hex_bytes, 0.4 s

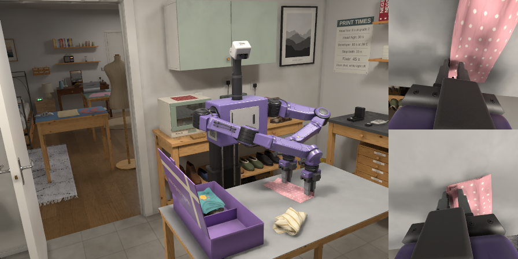R 563 762 1417, -3 100 -1, -89 -3 -46, 24. L 487 762 1565, -7 100 -3, -88 -7 -47, 24. Base. Camera 786, -1 27 96, 100 5 0

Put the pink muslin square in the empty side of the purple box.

8016F47DE94580C7FFAD780871C7DF88D8087FEAEB800800800
